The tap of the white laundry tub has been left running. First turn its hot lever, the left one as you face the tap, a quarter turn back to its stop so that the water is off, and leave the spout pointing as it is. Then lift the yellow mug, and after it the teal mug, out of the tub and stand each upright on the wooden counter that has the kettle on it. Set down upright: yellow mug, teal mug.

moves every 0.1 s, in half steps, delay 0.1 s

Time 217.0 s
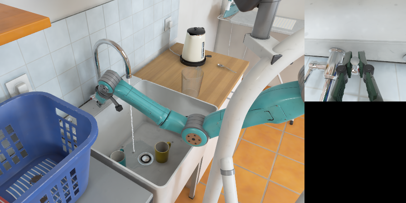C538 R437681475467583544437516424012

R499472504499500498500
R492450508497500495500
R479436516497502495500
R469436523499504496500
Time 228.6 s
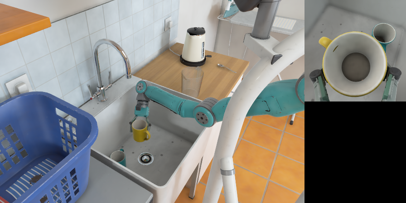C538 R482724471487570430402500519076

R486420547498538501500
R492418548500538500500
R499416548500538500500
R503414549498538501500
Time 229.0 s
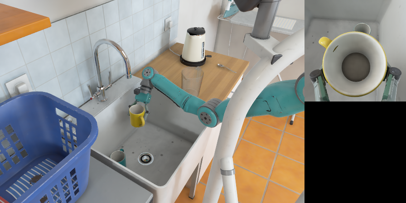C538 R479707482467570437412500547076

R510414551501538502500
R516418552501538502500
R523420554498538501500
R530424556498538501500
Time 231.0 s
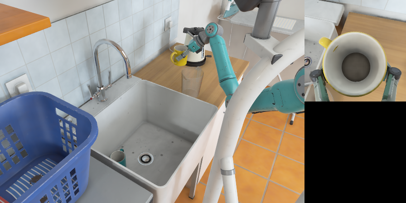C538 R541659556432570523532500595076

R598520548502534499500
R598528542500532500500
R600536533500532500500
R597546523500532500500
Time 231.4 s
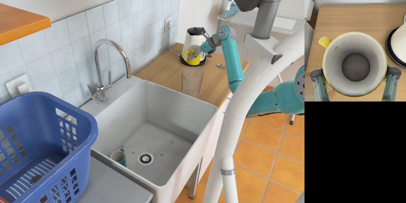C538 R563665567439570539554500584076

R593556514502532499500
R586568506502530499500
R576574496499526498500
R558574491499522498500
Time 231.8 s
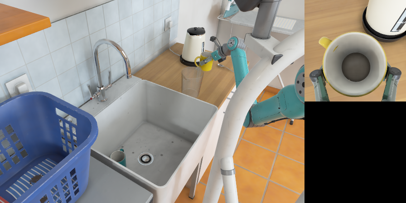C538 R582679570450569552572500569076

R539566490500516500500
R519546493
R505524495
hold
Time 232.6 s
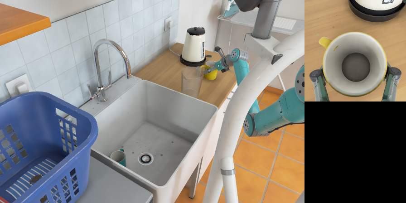C538 R590692569455570556578500562076

hold
R499496498
hold
R499498498500500500520
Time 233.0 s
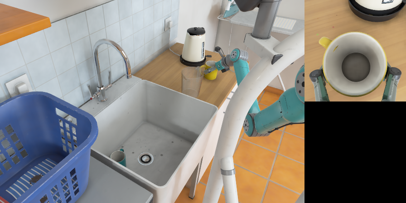C538 R590692569455570556578500562076

hold
hold
hold
hold
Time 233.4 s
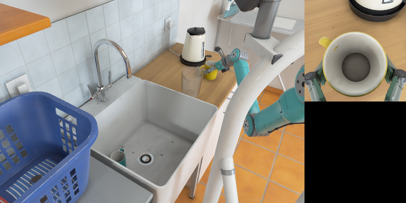C538 R590692569455570556578500562095

hold
R499496498
R506478490499500498500
R513456480501500496500
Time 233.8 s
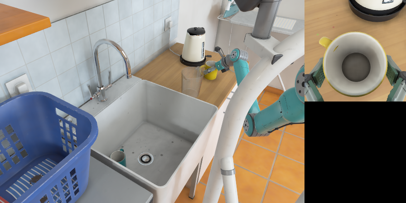C538 R590691569455570556578500562096

R514428474499496490500
R509406473497494480500
R493398475497490472500
R473404478497486468500
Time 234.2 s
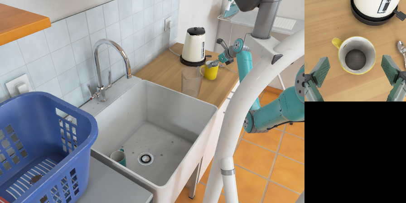C538 R592675563462575554576492565096

R451414480497484466500
R430426480497482468500
R414442480497478472500
R404456481498478476500
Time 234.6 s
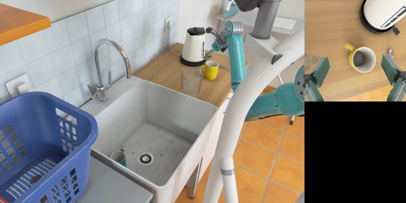C538 R580658559474583549563476574096

R397470478501478479500
R396480474501476481500
R397490472500476485500
R397498466501476487500
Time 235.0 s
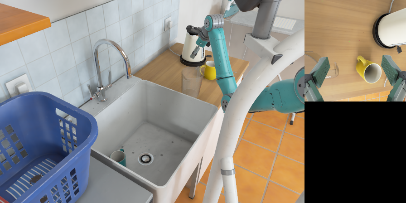C538 R557652554479587545544467583096

R398504461501474489500
R400512459501472489500
R405520455502472491500
R408528452500470492500
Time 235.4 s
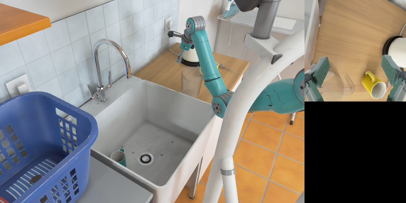C538 R535655546478588542524463590096

R412538451495468491500
R416544448494468491500
R423550446489468491500
R429552445487466491500
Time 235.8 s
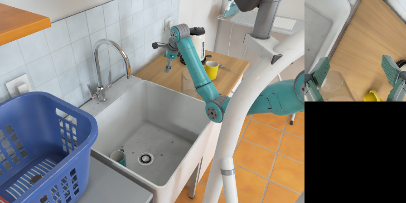C538 R516664535476591533499466594096

R435556445484468494500
R442558445480468495500
R447558444478468496500
R451558443479470498500
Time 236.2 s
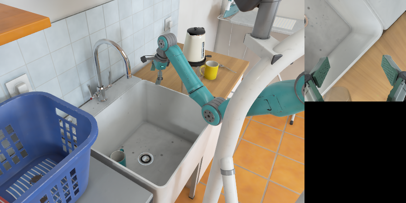C538 R501677523476596515473479594096

R455558440477472500500
R459556439475472500500
R460554436474472503500
R461554434472474505500
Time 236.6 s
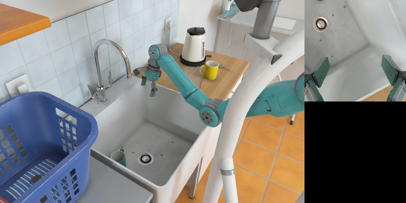C538 R491691510476597492453496588096

R465554433473474507500
R465552433474474511500
R463550431475476513500
R463550431473478516500
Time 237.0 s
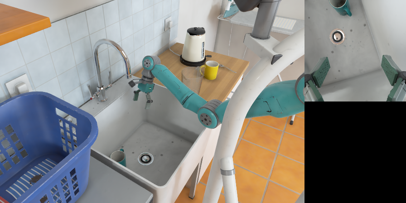C538 R483703495475591468436509576096

R461550432474478517500
R460552430474480519500
R456552429477482523500
R456552429478482525500
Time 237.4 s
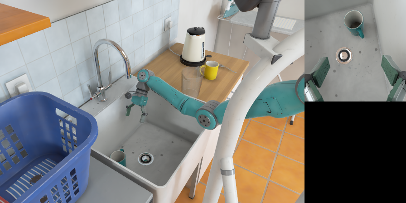C538 R474716479471579446423514562096

R453552428479484529500
R453552428481486530500
R459546434485490527500
R466538445490494523500
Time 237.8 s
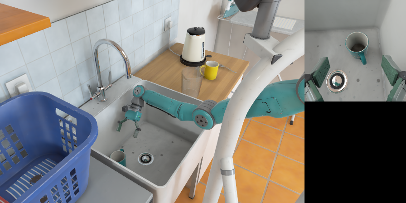C538 R463728464465563431414506550096

R479522468494498516500
R492506488
R501498498501500502500
hold
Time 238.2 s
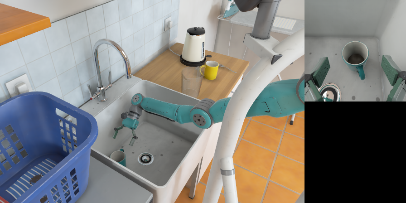C538 R459732458461557428412501548096

R502498499
R495510489508500498500
R489528476515500494500
R487542468520500490500
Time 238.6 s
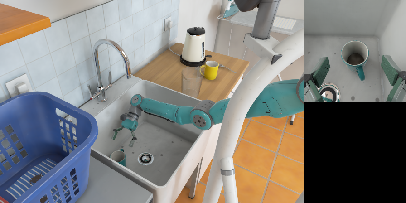C538 R458734456462560430412500548096

R485546469522500488500
R486546471524500487500
R487544475524500487500
R490538480524500489500
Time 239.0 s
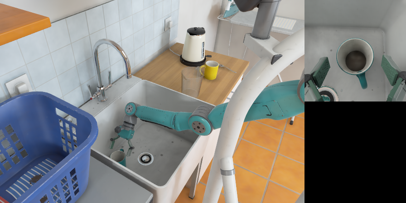C538 R455745450468574440412500548096

R493532481524500489500
R496528485520502488500
R495520489518502491500
R498510492513500494500
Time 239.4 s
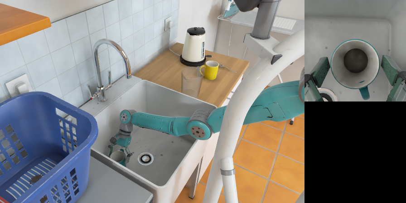C538 R454753446474584453412500548096

hold
hold
R499496498500500500460
R499496498500500500460
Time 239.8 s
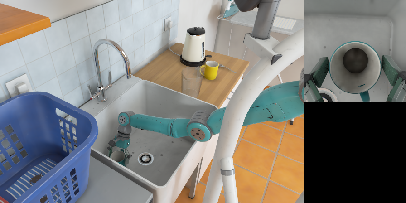C538 R453754446476587457412499548096

R502496499500500500460
R504496499500500500460
R502496499500500500460
R502498499500500500490
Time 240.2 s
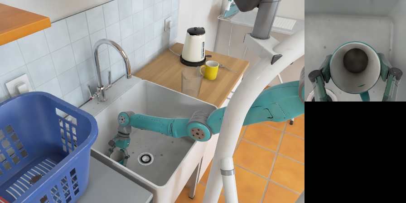C538 R453754446476587456412500548078

R502498499500500500490
R501498498500500500490
hold
hold
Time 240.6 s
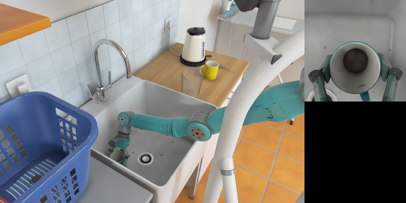C538 R453754446476587456412500548078

hold
hold
hold
hold
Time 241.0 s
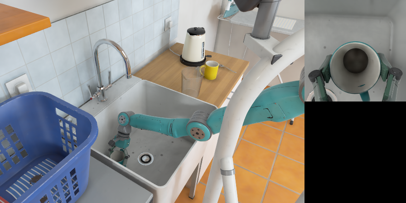C538 R453754446476587456412500548078

hold
hold
hold
hold
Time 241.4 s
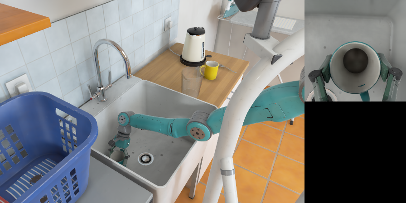C538 R453754446476587456412500548078

hold
hold
hold
R503472503500496500500
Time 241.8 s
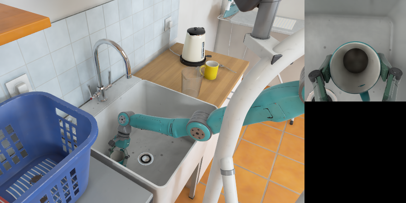C538 R453754446476587456412500548078

R503446512500494500500
R506420529501490502500
R514406544500486500500
R522402552500486500500
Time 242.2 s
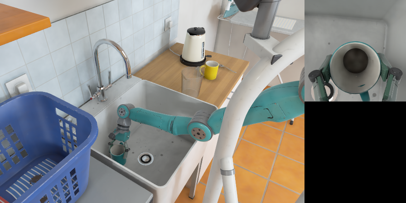C538 R454742450478587455410499543078

R528408557
R537414560
R541416561500506500500
R546420562500512500500
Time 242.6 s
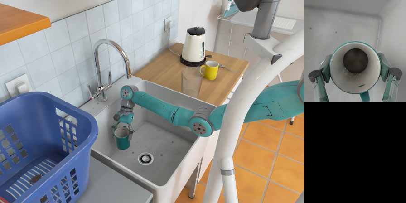C538 R461723462480587455408499539078

R548422564500516500500
R547424566500520500500
R544424569498522501500
R538426573498522501500
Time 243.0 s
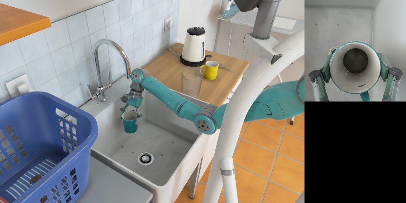C538 R470707477474587458414499551078

R533426576500524500500
R531428577501524498500
R530428579502524499500
R530432579500524500500
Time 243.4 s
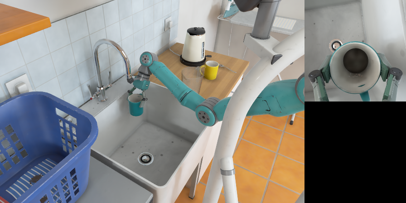C538 R477692494467587463425500566078

R530432581500524500500
R530434581500526500500
R532436580500526500500
R533440582502528501500
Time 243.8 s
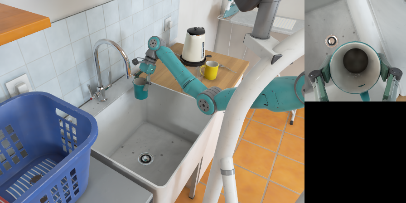C538 R483678512461587469439500579078

R534444586502528501500
R537454590500530500500
R540464593500530500500
R541482597502530499500
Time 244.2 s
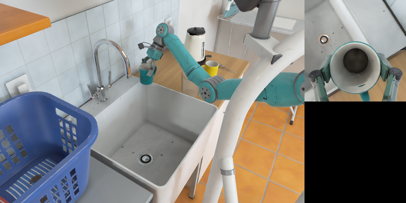C538 R491668532455586479458500591078

R539496599502532499500
R540512595502532499500
R539526591502530499500
R540542585502528499500
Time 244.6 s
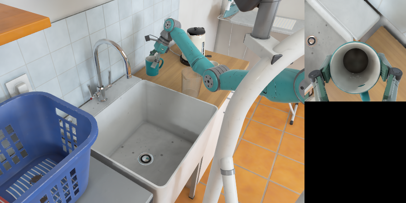C538 R499669553451587489480500598078

R537552577502526499500
R527560555502518499500
R519558532502512499500
R509542512
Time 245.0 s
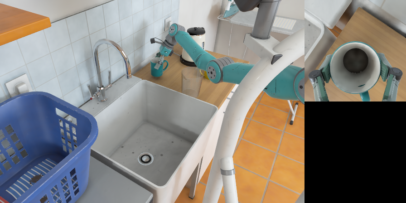C538 R505682568450587497495501600078

R504522501
R501506496502500499500
hold
R501500498
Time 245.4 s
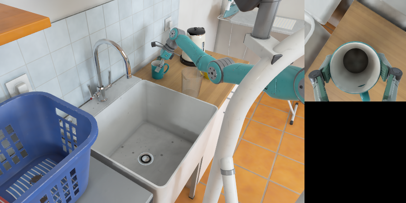C538 R506686569450587499497500600078

hold
hold
R501496498
hold
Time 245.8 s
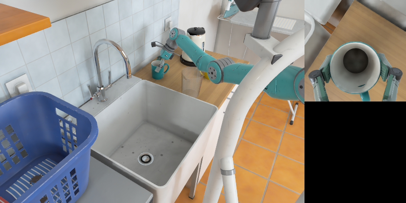C538 R506686569450587499497500600078

hold
hold
hold
hold
